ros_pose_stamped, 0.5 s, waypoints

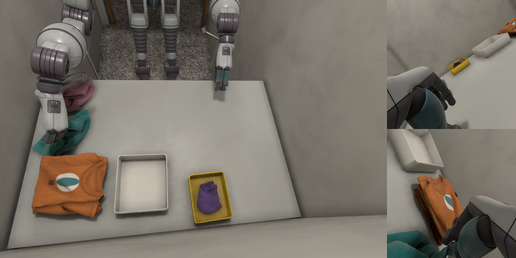R 703 -395 105, 18 -48 -86, 97 22 8, 0, tips 18 50 152, 33 61 155, 7 59 153. L 488 250 74, 37 -4 -93, -92 10 -37, 42, tips 21 -27 153, 30 -89 155, 6 -89 155. Base. Camera 1035 -42 822, -40 18 -90, 14 98 13
right_pose: {position: {x: 0.7031, y: -0.3946, z: 0.1052}, orientation: {x: 0.608, y: 0.747, z: -0.134, w: 0.232}}
right_gripper: {position: 0.0000}
right_thumb: {thumb_x: 0.0184, thumb_y: 0.0495, thumb_z: 0.1525}
right_index: {index_x: 0.0328, index_y: 0.0613, index_z: 0.1546}
right_middle: {middle_x: 0.0067, middle_y: 0.0586, middle_z: 0.1531}
left_pose: {position: {x: 0.4879, y: 0.2504, z: 0.0737}, orientation: {x: -0.655, y: 0.731, z: -0.139, w: 0.129}}
left_gripper: {position: 0.0415}
left_thumb: {thumb_x: 0.0212, thumb_y: -0.0271, thumb_z: 0.1533}
left_index: {index_x: 0.0298, index_y: -0.0890, index_z: 0.1549}
left_middle: {middle_x: 0.0058, middle_y: -0.0891, middle_z: 0.1548}
base: {forward: 0.0000, left: 0.0000, turn_left: 0.000}

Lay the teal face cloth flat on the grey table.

right_pose: {position: {x: 0.6883, y: -0.2810, z: 0.2525}, orientation: {x: 0.610, y: 0.741, z: 0.087, w: 0.267}}
right_thumb: {thumb_x: 0.0242, thumb_y: 0.0750, thumb_z: 0.1423}
right_index: {index_x: 0.0283, index_y: 0.0430, index_z: 0.1468}
right_middle: {middle_x: 0.0070, middle_y: 0.0520, middle_z: 0.1497}
left_pose: {position: {x: 0.4879, y: 0.2504, z: 0.0738}, orientation: {x: -0.655, y: 0.731, z: -0.140, w: 0.129}}
left_gripper: {position: 0.0416}
left_thumb: {thumb_x: 0.0212, thumb_y: -0.0272, thumb_z: 0.1532}
base: {forward: -0.0001, left: 0.0000, turn_left: 0.000}
